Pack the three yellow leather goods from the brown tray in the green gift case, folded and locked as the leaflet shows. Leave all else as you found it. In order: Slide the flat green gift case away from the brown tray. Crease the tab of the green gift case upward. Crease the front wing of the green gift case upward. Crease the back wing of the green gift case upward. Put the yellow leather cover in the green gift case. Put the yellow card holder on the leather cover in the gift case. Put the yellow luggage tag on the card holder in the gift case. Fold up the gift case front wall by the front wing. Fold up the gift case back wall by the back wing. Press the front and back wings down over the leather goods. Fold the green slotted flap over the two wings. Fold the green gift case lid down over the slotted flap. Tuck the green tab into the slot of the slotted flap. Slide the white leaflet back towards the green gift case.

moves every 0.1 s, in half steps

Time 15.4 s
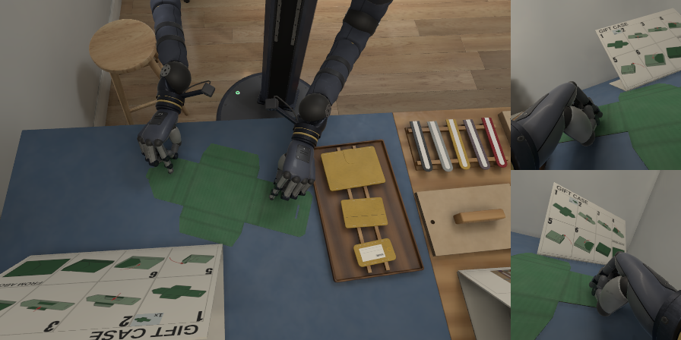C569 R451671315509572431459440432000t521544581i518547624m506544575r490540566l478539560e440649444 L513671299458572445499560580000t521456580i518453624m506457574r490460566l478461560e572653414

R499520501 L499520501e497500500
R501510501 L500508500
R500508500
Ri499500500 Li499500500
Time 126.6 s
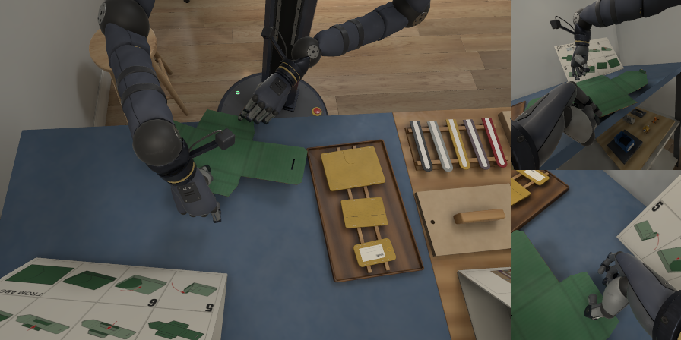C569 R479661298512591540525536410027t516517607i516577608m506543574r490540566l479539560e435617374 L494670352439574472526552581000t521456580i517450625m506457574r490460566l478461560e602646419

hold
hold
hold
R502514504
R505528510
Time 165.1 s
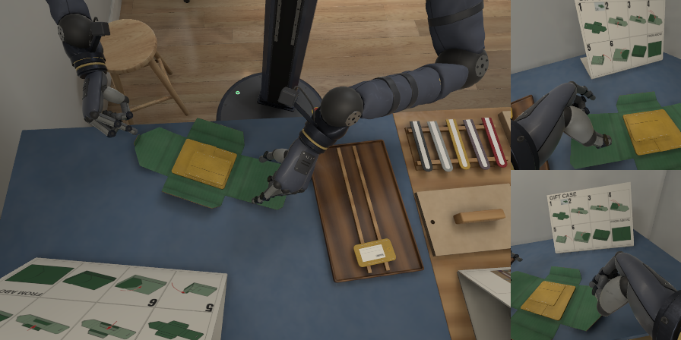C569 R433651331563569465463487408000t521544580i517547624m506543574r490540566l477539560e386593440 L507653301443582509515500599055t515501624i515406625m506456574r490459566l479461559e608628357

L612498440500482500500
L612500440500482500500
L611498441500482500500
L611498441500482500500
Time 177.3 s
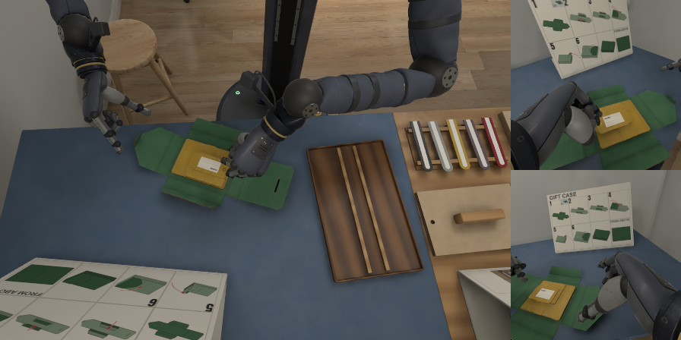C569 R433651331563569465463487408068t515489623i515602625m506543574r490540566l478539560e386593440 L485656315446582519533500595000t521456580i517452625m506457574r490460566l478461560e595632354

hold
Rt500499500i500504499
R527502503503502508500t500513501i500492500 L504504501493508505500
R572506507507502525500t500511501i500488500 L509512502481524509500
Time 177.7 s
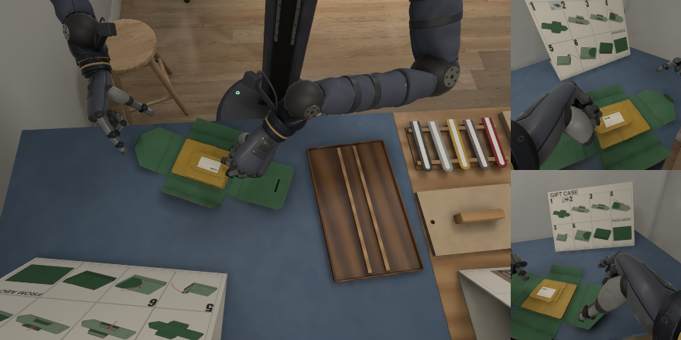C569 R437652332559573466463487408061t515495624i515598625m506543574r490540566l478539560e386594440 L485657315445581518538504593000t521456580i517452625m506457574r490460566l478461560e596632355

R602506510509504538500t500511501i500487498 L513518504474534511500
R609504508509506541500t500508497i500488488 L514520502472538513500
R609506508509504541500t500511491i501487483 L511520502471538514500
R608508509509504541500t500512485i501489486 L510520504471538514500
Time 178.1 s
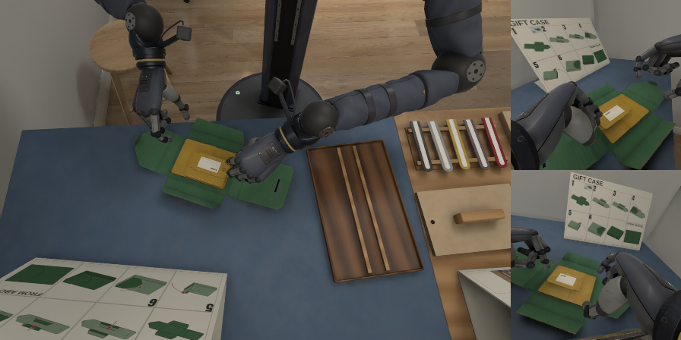C569 R460654334533589470465482408038t515509619i516579611m506543574r490540566l478539560e394613432 L488661316442580517560528575000t521456580i517452625m506457574r490460566l478461560e605627353

R597506510507504536500t501510485i501497493e571584416 L509516502475534512500
R577504508507504528500t501508490i501497498e565560426 L508512500479528511500
R563506506507502525500 L507510501483522509500
R560508506507502522500 L506510500485520508500
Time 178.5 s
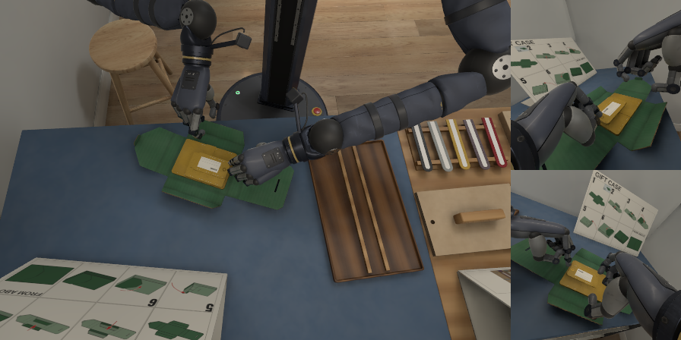C569 R476655335512596474467479408026t516518607i517575607m506543574r490540566l478539560e409628416 L489664317440578516571543556000t521456580i517452625m506457574r490460566l478461560e608612342

R574508508508504527500t500503499i500498499l501501499 L508514500479524508500e467406435
R592508509509504535500t500501500i500499500l501501500 L511516499475530510500e458430451
R574506505505502527500t500503500i500497500r500500499l501500499 L512514505483526506500e469462472
R533502503t500500501i500500501r500501500l500499500 L507506504494512503500
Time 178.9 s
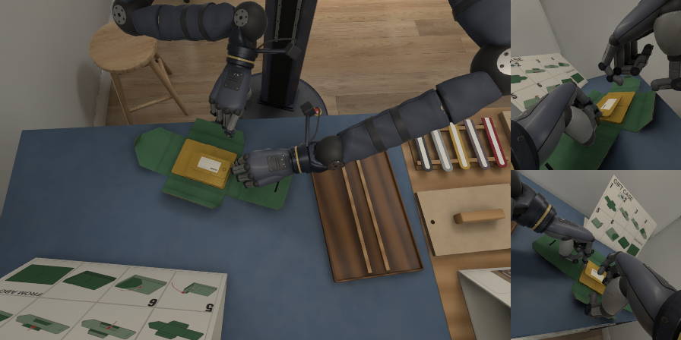C569 R491657337493597478469477408023t516520606i517573607m506543574r490540566l479539559e429637401 L492667316438577516576554535000t521456580i517452625m506457574r490460566l478461560e601597331

R503500503501500501500t500499500r500501500l500499500
Rt500499500r500500501l500500501
R497500500500500500500
Rl500501500
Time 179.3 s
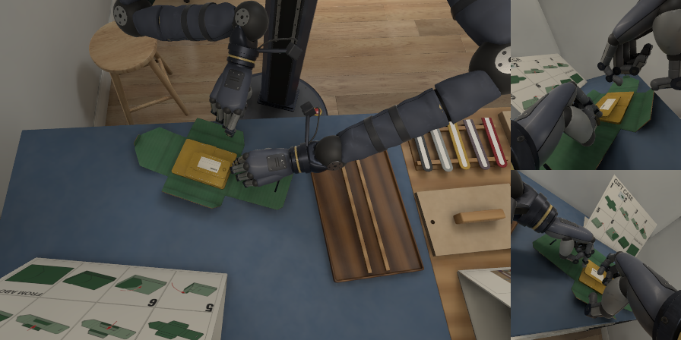C569 R491657337493597478469477408024t516520607i517574608m506543574r490540567l479539560e430637401 L491667317438577516576554535000t521456580i517452625m506457574r490460566l478461560e600597331

R500508500 L500506500
R500532503 L499520501
R500552503 L500532503
R500558500e497504519 L501532501
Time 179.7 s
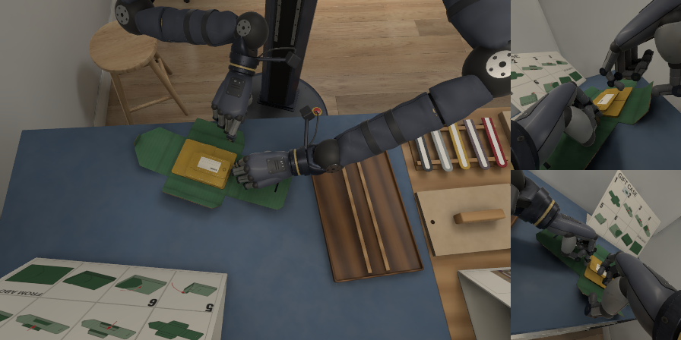C569 R491665337493597478469477408024t516520607i517574608m506543574r490540567l478539560e430639404 L491672317438577517576554535000t521456580i517452625m506457574r490460566l478461560e599599331

R500552500e496502513 L500524500
R501542501
R500530500 L501510501
R499516499
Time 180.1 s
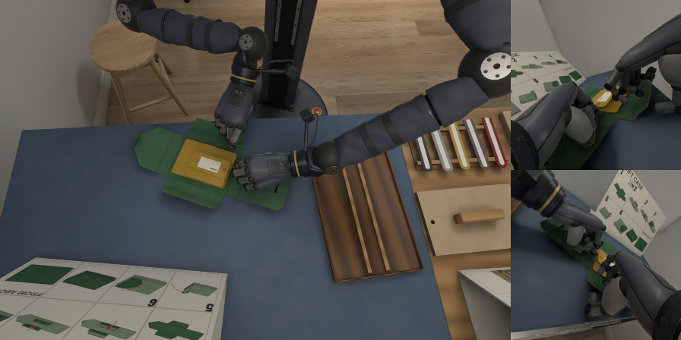C569 R491673337493597478469477408024t516520607i517574608m506543574r490540567l478539560e429639406 L491673317437576516576555535000t521456580i517451625m506457574r490460566l478461560e598600332

hold
hold
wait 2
Li500502499
R499500499
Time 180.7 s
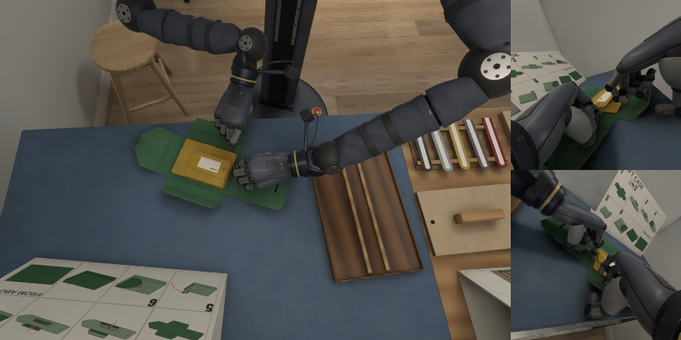C569 R491673337493597478469477408024t516520607i517574608m506543574r490540567l478539560e429639406 L491673317437576516576555535000t521456580i517451625m506457574r490460566l478461560e598601332

hold
R499500499 Li500503499
Li500504499
R499500499
Rt500504500i500495500 Li500503499
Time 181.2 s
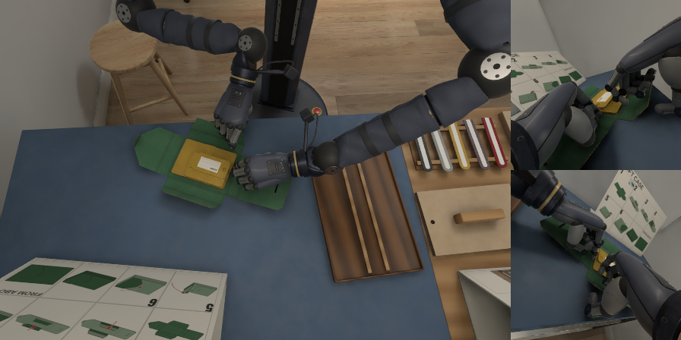C569 R491673337493597478469477408024t516520607i517574608m506543574r490540567l478539560e429639406 L491673317437576516576555535000t521456580i517452625m506457574r490460566l478461560e598601332

Li500502499
Rt501504500i501495500
Rt501503500i501495500
Rt501503500i501495500
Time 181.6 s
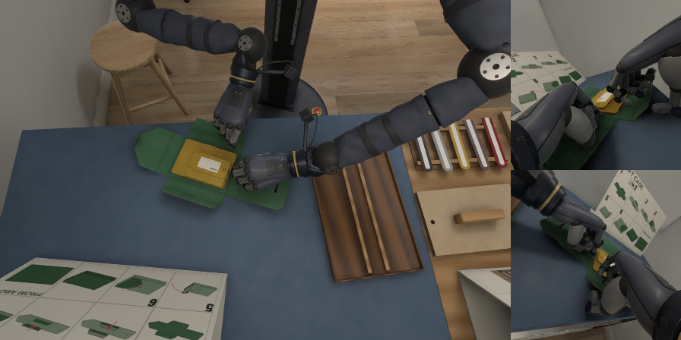C569 R491673337493597478469477408017t517524607i518568608m506543574r490540567l478539560e429639406 L491673317437576516576555535000t521456580i517453624m506457574r490460566l478461560e598601332

Ri500495500 Li500501500
Rt500503500i500495500
Rt500503500i500495500
Rt500504500i501495500 Li500501500
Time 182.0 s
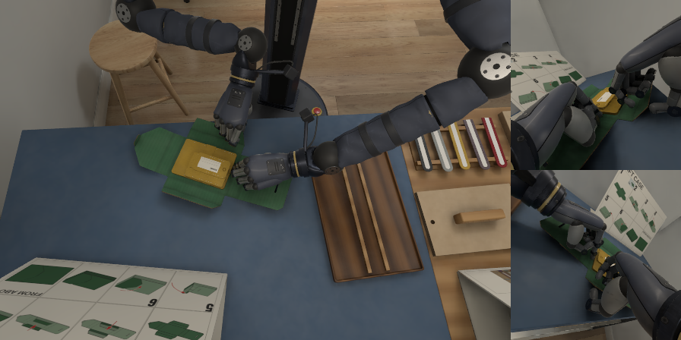C569 R491673337493597478469477408010t517528607i518562608m506543574r490540567l478539560e429639406 L491673317437576516576555535000t521456580i517452625m506457574r490460566l478461560e598601332

Rt500504500i500495500
Rt500504500i500495500
Rt500504500i500495500
Rt501504500i501495500
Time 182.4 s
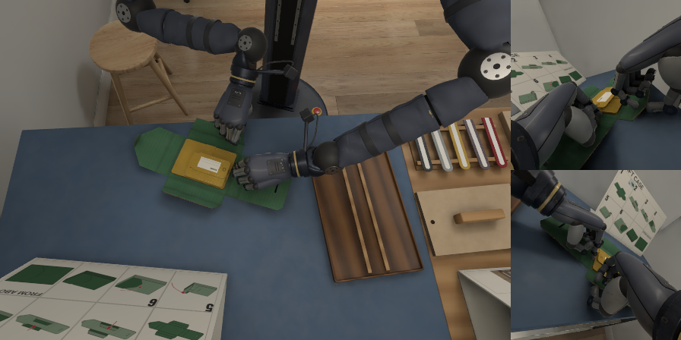C569 R491673337493597478469477408002t517532607i518556608m506543574r490540567l478539560e429639406 L491673317437576516576555535000t521456580i517452625m506457574r490460566l478461560e598601332

Rt501504499i501495499
Rt500504499
Rt500500499i500499499
Rt500502498i501496497m500500499r500500499l501500499 Li500502499
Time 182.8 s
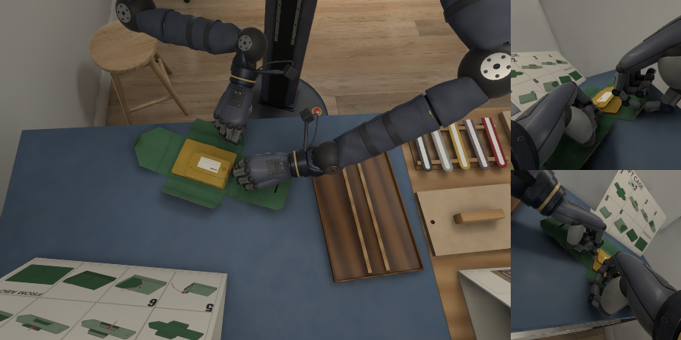C569 R491673337493597478469477408000t518535607i519553608m506543574r490540567l478539560e429639406 L491673317437576516576555535000t521456580i517452625m506457574r490460566l478461560e598601332

Rt500505496i501492495m500500497r500500497l501500497
Rt501508495i502491494 Li500503499
Rt501508496i502491495m500500497r500500497 Li500501500
Ri502491495m500500497r500500497l501500498 Li500501500
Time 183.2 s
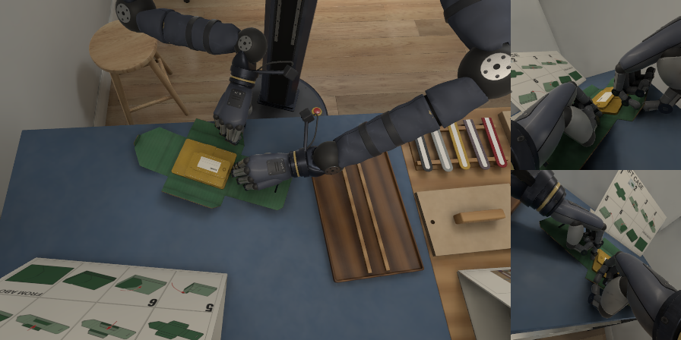C569 R491673337493597478469477408000t518536605i519553607m506543571r490540564l479539557e429639406 L491673317437576516576555535000t521456580i517452625m506457574r490460566l478461560e598601332

Rm500500497l501500498 Li500503499
R500500500m500500497r500500497l500500498
Ri502490495m500500497r500500497l500500498
hold
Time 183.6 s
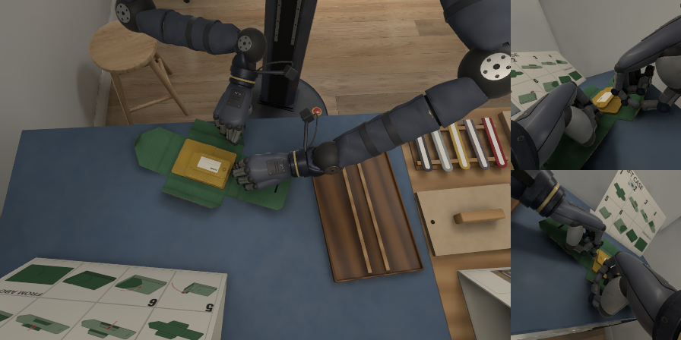C569 R491673337493597478469477408000t518536605i519552608m506544567r490540560l479540554e429639406 L491673317437576516576555535000t521456580i517452625m506457574r490460566l478461560e598601332

R500502500m500500497r500501497l500501498
R500502500
R500500500
Ri502491494m500501498r500501499l500501498
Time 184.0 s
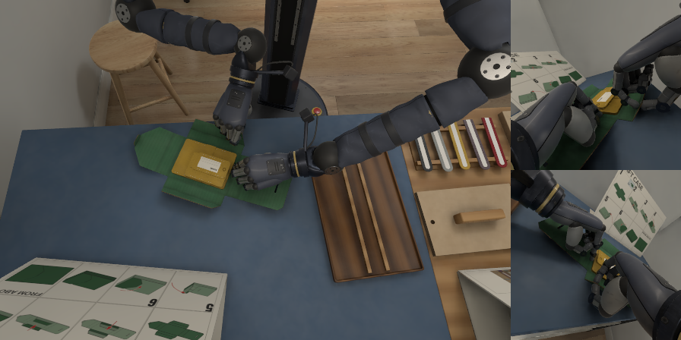C569 R491672336493597478469477408000t518536605i519552608m506544564r490541558l479540552e429639406 L491673317437576516576555535000t521456580i517452625m506457574r490460566l478461560e598601332

R499502499
hold
Rt501507497r499501499
hold
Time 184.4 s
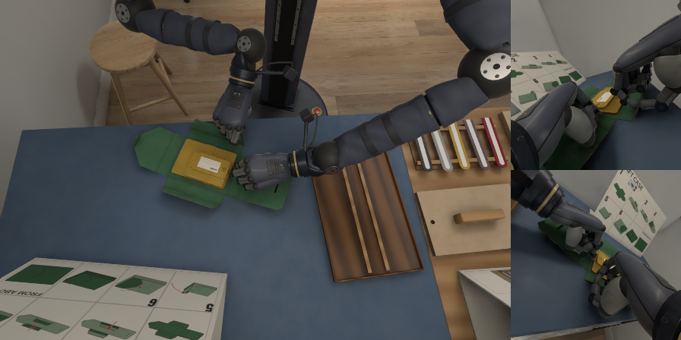C569 R490672336493597478469477408000t518537605i519551608m506545563r490542557l478541551e429639406 L491673317437576516576555535000t521456580i517452625m506457574r490460566l478461560e598601332

hold
R497490494518500495500
R494480486534500490500
R493478478533500487500
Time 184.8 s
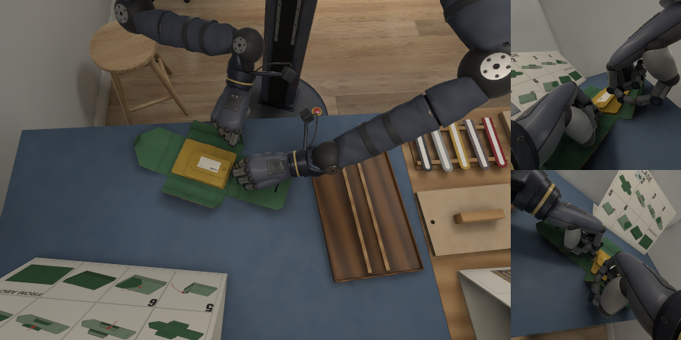C569 R490671335496599490468489406000t518538605i519551608m506545563r490542556l478541551e430638403 L491673317437576516576555535000t521456580i517452625m506457574r490460566l478461560e598601332

R493480475529500489500t500507497i502490494r500501499 Li500502499
R492482473527500492500e504482463
R490488469527500492500
R489494468525500490500t501509496
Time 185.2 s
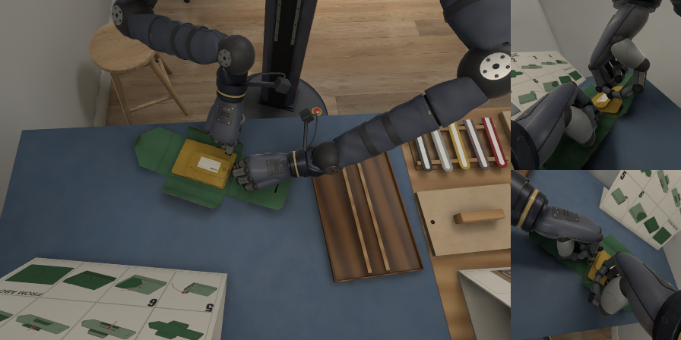C569 R489667331504599512468512406000t518537606i520550608m506545563r490543556l478541551e431635395 L491673317437576516576555535000t521456580i517453624m506457574r490460566l478461560e598601332

R487498467524500492500
R487504464522500493500
R489510465522502493500
R489516471522502493500
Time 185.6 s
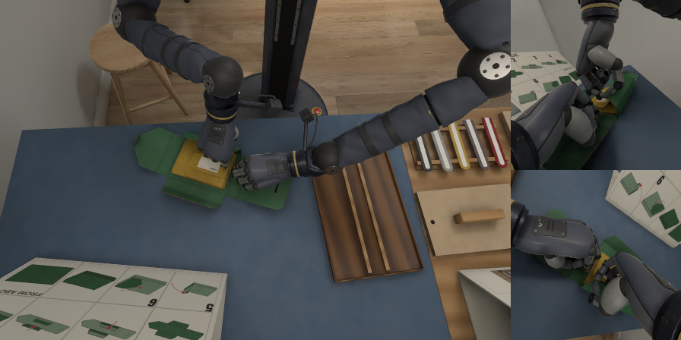C569 R487667325510595530469531410000t517536605i519551609m506545563r490543556l478541551e434632389 L491673317437576516576555535000t521456580i517453624m506457574r490460566l478461560e598601332

R490520475520500493500t501509497i502489491
R494516483510500495500
R498510496
R502502513487500505500
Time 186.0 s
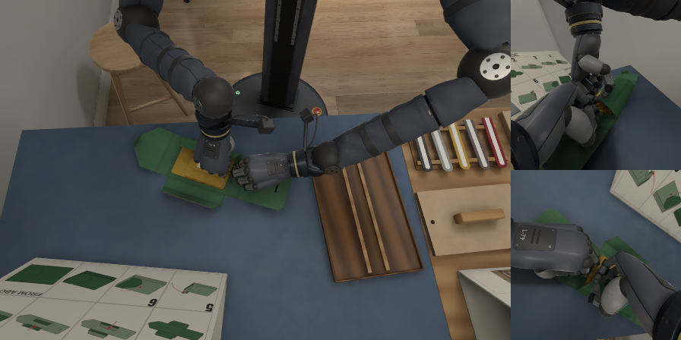C569 R486669321514591538470541414000t517537605i520552609m506545563r490543556l478541551e436630386 L491673317437576516576555535000t521456580i517453624m506457574r490460566l478461560e598601332

R507496525476500511500
R510494531474500511500
R510494531473500508500 Li500500499
R505500518482500505500
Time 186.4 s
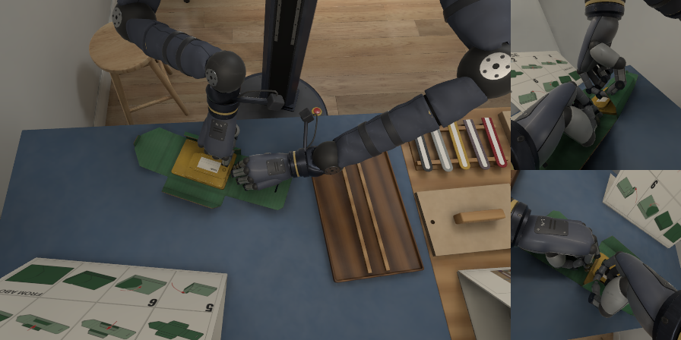C569 R487666327507598521468522408000t518537605i520550608m506545563r490543556l478541551e433633392 L491673317437576516576555535000t521456580i517453624m506457574r490460566l478461560e598601332

R500504506
hold
Li500499500
hold
Rt501506498i501492494
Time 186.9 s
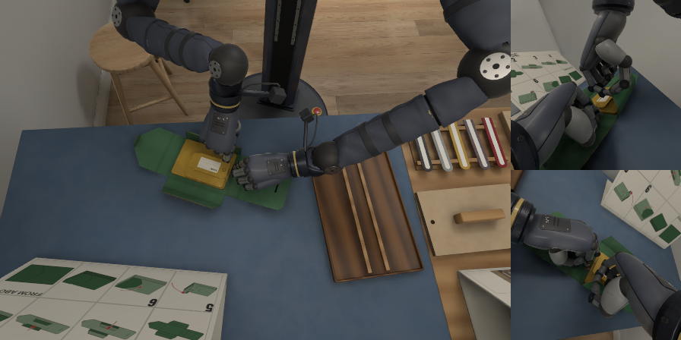C569 R488666327507598518468519407000t518537605i520550608m506545563r490543556l478541551e432633393 L491673317437576516576555535000t521456580i517453624m506457574r490460566l478461560e598601332

Rt500502499i500497498 Li499498500
Rt500499500i500501500
Rt500498500i500502500 Li499497500
Rt500497500i500503500 Li499497500
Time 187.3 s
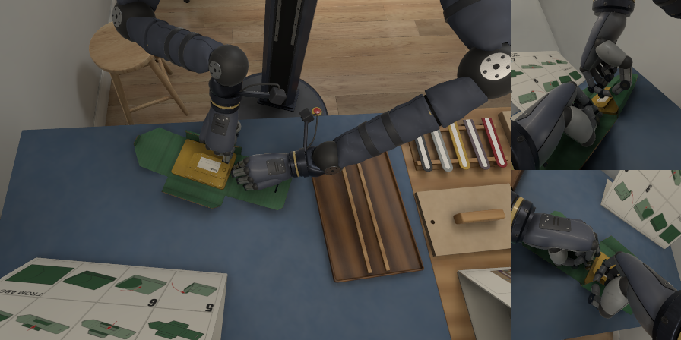C569 R487666327507598518468519407000t518535605i520552608m506545563r490543556l478541551e432634393 L491673317437576516576555535000t521456580i517453624m506457574r490460566l478461560e598601332

Rt500495500i500504500 Li499496501
Rt499488501i498515500m500499505r500498504l500500503 Li499495501
Rt499487502i498517500m500498507r500499504l500499503 Li499495501
Rt499489502m500498508r500498507l501498506 Li499495501
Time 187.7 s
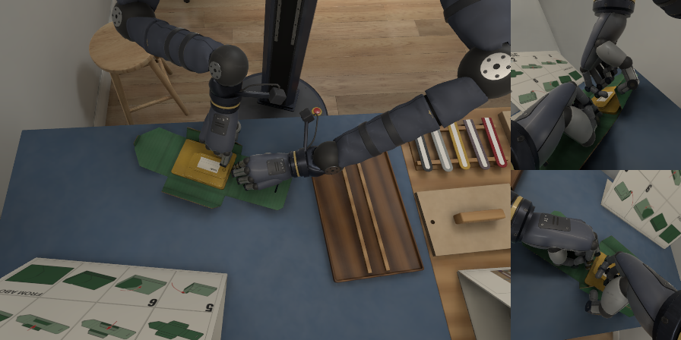C569 R487667327507598518468519407017t517522607i518567608m506543568r490541559l478541553e432634393 L491673317437576516576555535000t521456580i517452625m506457574r490460566l478461560e598601332

Rt500497500i499506500m500500506l500499503 Li499494501
Rt500503499m500501504r500500504 Li499494501
Rm500501503r500500502l500500502
R500498500r500500502 L500508500i499494501
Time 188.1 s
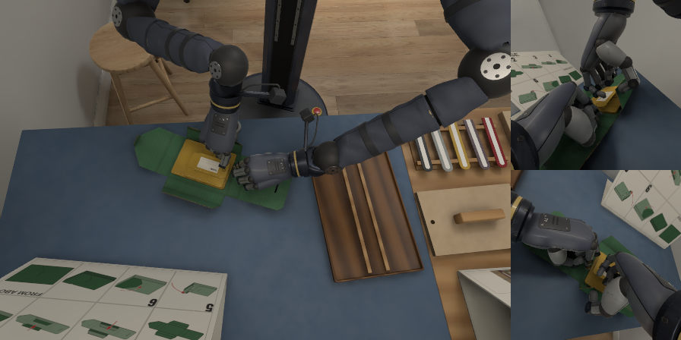C569 R487667327506598518468519407018t517523606i517570608m506543574r490541564l478540557e432634393 L491673317437576516576555535000t521456580i517451625m506457574r490460566l478461560e598601332

R500484500r500500502 Li499494501
R500470497r500500502l501500502e497488486 Li499494501
R499466499 Li499493501
R499468499
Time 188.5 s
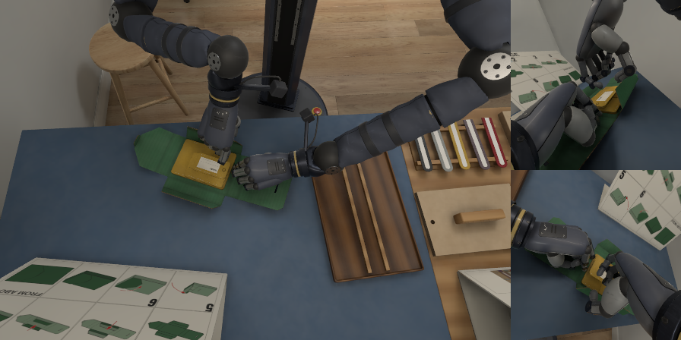C569 R487660327507598518468519407018t517524606i517570608m506543574r490541566l479539559e431632391 L491673317437576516576555535000t521456580i517450625m506457574r490460566l478461560e598600332

R500480500
hold
R499500499
hold
R497500492t500499500i499501500
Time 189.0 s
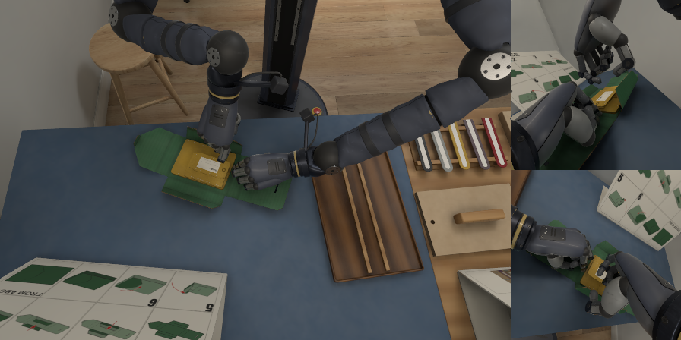C569 R488659327507598518468519407018t517524606i517570608m506543574r490541566l479539559e432631390 L491673317437576516576555535000t521456580i517450625m506457574r490460566l478461560e598600332

R484502455500500497500
R471502416498498493500
R466502401497498492500t500499500
R464502400497500492500
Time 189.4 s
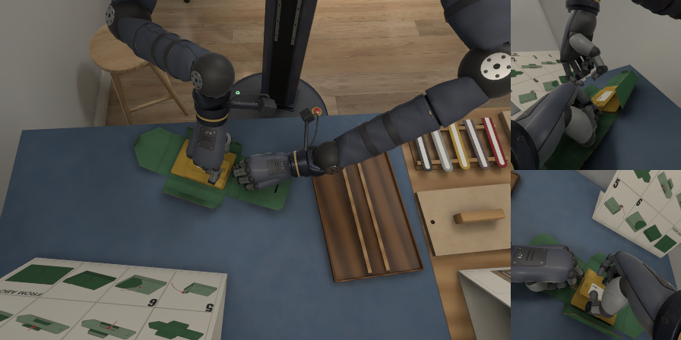C569 R483659313510598517470519407019t516523606i517571608m506543574r490541566l479539559e432628385 L491673317437576516576555535000t521456580i517450625m506457574r490460566l478461560e598600332

R464502400495500490500e507470463 Li498494501
R466502407495500490500
R479500443
R493502480
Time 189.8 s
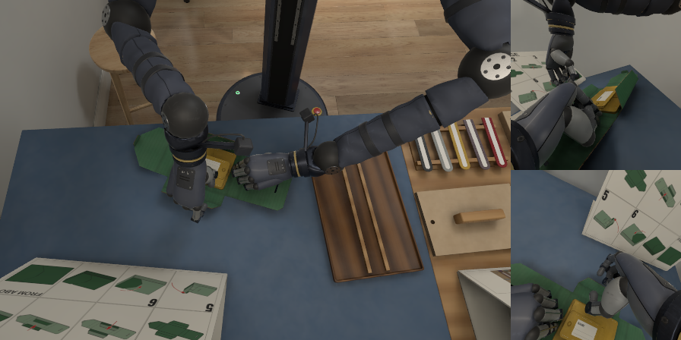C569 R476659295516597516471520406019t516523606i517571608m506543574r490541566l479540559e434622378 L491673317437576516576555535000t521456580i517450625m506457574r490460566l478461560e598601332

hold
hold
hold
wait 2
R500502497
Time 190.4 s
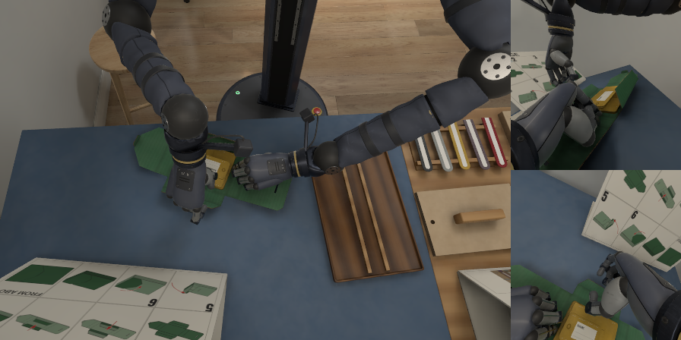C569 R476659294516598515471519406019t516523606i517571608m506543574r490541566l479540559e434622378 L491673317437576516576555535000t521456580i517450625m506457574r490460566l478461560e598601332

hold
hold
hold
R499522499
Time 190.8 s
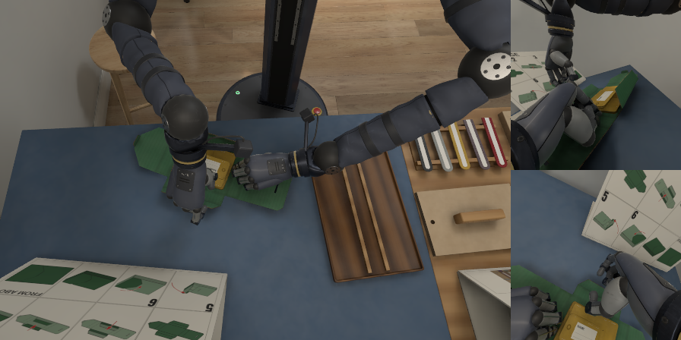C569 R476659294516598515471519406020t516523606i517571608m506543574r490541566l479540559e434622378 L491673317437576516576555535000t521456580i517450625m506457574r490460566l478461560e598601332

R499544499 L499508499i499494501
R499550499
R499544499
R497540497
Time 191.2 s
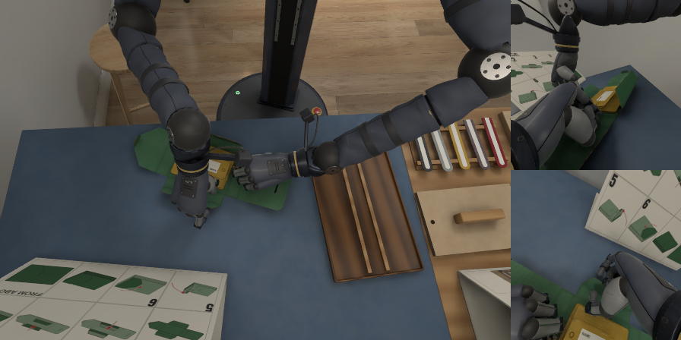C569 R476670294516598515471519406020t516523606i517571608m506543574r490541566l479540559e436625380 L491673317437576516576555535000t521456580i517450625m506457574r490460566l478461560e598601332

R499532499
R499518499
R499506499
hold
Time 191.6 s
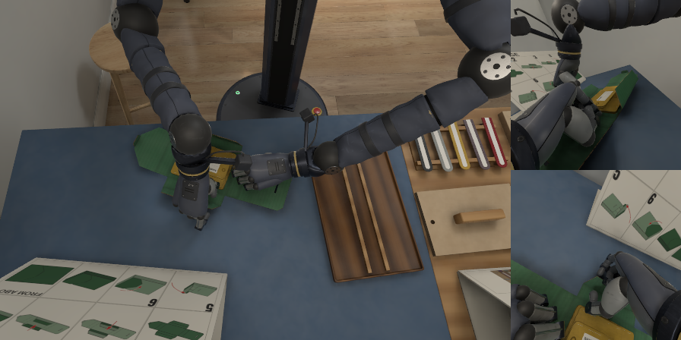C569 R476673294516598515471519406020t516523606i517571608m506543574r490541566l479540559e437626381 L491673317437576516576555535000t521456580i517450625m506457574r490460566l478461560e598601332

Li499495501
Rt501504500i501496500
Rt501505500i501495500
Ri501495500
Ri500495500
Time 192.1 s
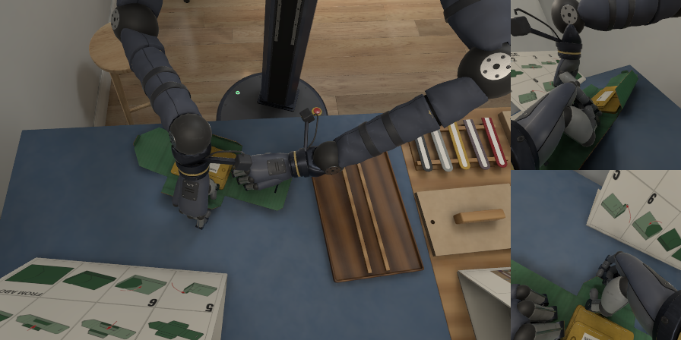C569 R476673294516598515471519406013t517527606i518566608m506543574r490541566l479540559e437626381 L491673317437576516576555535000t521456580i517450625m506457574r490460566l478461560e598601332

Ri500495500
Rt500502500i500495500
Rt500503500i501495500
Rt500504500i501495500
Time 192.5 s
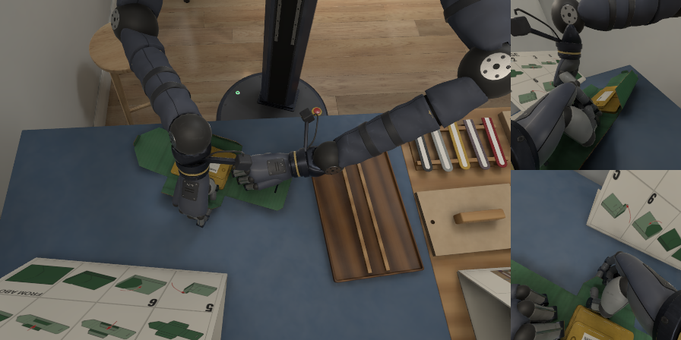C569 R476673294516598515471519406007t517530606i518560608m506543574r490541566l479540559e437626381 L491673317437576516576555535000t521456580i517450625m506457574r490460566l478461560e598601332

Rt500504500i501495500
Rt500504500i500500499
Rt500503500
Rt500503500
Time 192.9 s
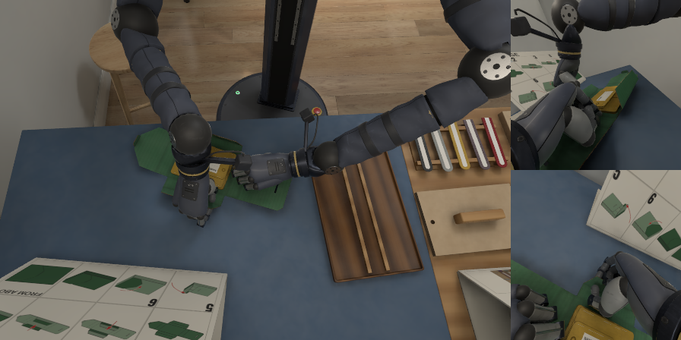C569 R476673294516598515471519406002t517535606i518560608m506543573r490541566l479540559e437626381 L491673317437576516576555535000t521456580i517450625m506457574r490460566l478461560e598601332

Rt500503500
Rt500503500
Rt500503500
hold
Rt500502500
hold
Rt500502500
Rt500503500
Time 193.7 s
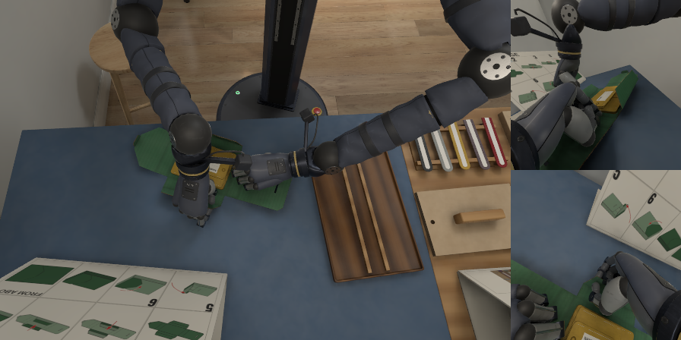C569 R476673294516598515471519406000t517539607i518560608m506543574r490541566l479540559e437626381 L491673317437576516576555535000t521456580i517450625m506457574r490460566l478461560e598601332

Rt500503500
Rt500501500
Rt500500498i500498499r500500499
Rt501503497i501495498m500500498r500500497l500500498
Rt501507495i501492496m500500497
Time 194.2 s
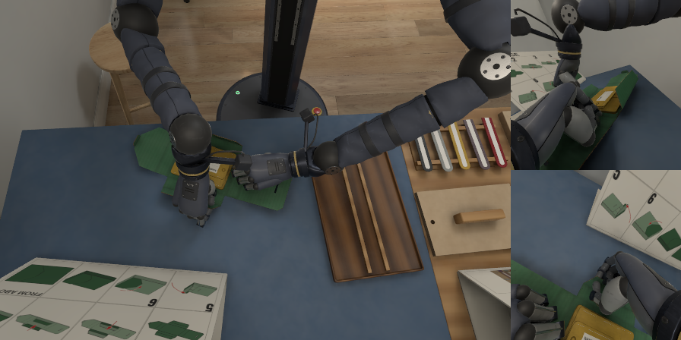C569 R476673294516598515471519406000t518542605i518559607m507543573r490541565l479540559e437626381 L491673317437576516576555535000t521456580i517450625m506457574r490460566l478461560e598601332

Ri501492496m500500497r500500497l501500497
Rm500500497r500500497
Rm500500497l501501498
Rm500500497r500500497l500500498
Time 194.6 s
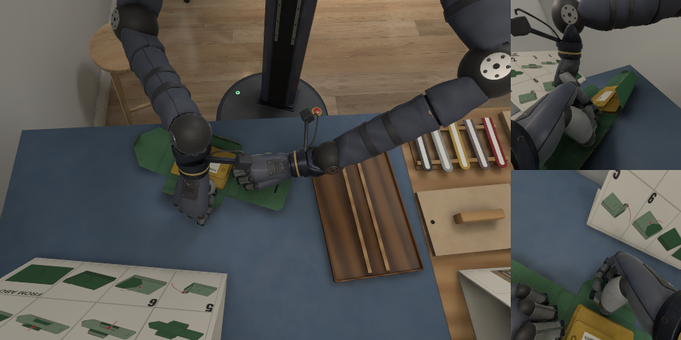C569 R476673294516598515470519406000t518542604i519557607m507543569r490540562l479540556e437626381 L491673317437576516576555535000t521456580i517450625m506457574r490460566l478461560e598601332

Rm500500497l500500498
Rt501507497m500500497r500500497l500500498
R499500499497500500500
R502490504486502503500m500500497r500501497l500501498
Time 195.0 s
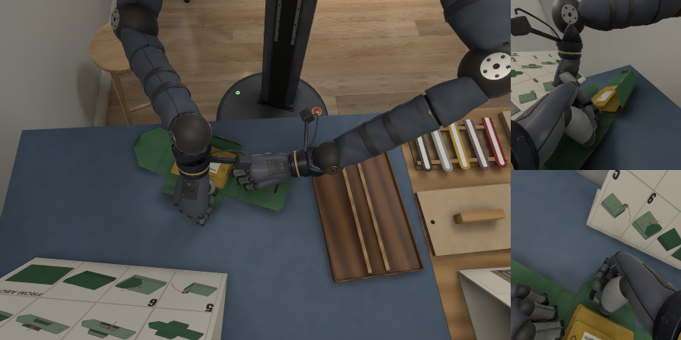C569 R476673294516598514470518406000t518543605i519557607m507543565r490540559l479540553e436626381 L491673317437576516576555535000t521456580i517449625m506457574r490460566l478461560e598601332

R503480511472504510500
R505478518464504513500
R508480524461504513500t501507496i501493497m500502499r500501499l500501499e479524543 Li499496500
R511484526461504513500e482524546
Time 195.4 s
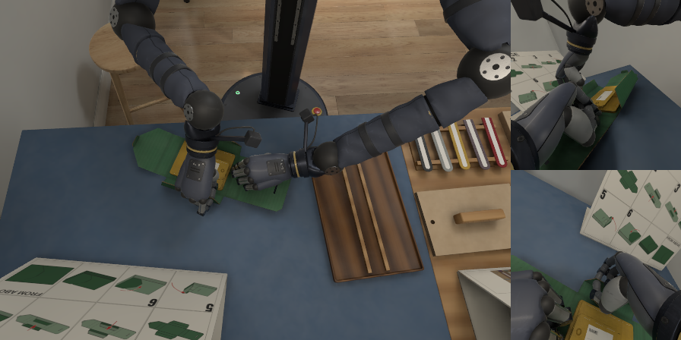C569 R477668297507599489467492406000t518543605i519556607m507544563r490541557l478541552e432631390 L491673317437576516576555535000t521456580i517448626m506457574r490460566l478461560e598601332

R513490531461504513500e491528549 Li499497500
R513496533461504513500t501508495r499501499e497530551 Li499497500
R514502535461504513500e502530551 L501508501i499497500
R513508533465504511500
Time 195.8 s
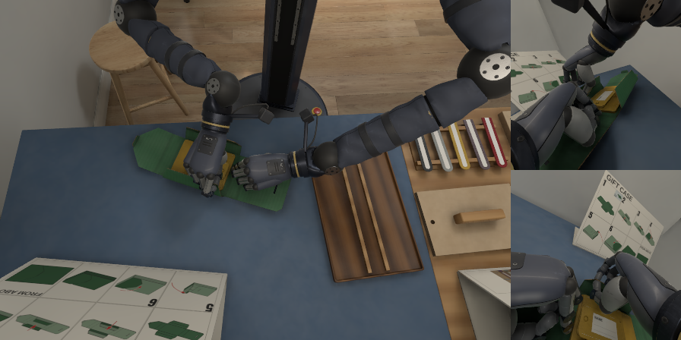C569 R479666302496591459466460415000t518543605i519557607m507545563r490542556l478542551e431637400 L491673317437576516576555535000t521456580i517449626m506457574r490460566l478461560e598601332

R514514532469504510500
R513520531476502508500 Li499498500
R511522526483502506500
R506518514492502503500
